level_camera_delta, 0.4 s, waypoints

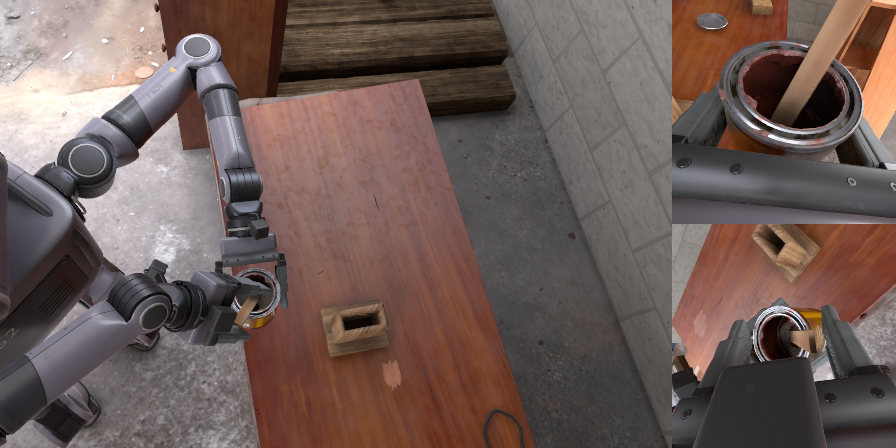R 12 869 199, 67 73 14, -32 46 -83, 68. L 22 962 233, 18 35 -92, -98 1 -19, 90. Camera 2050, 16 91 38, 99 -17 0

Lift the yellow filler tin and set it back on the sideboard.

R490490498 L500499500500500500490
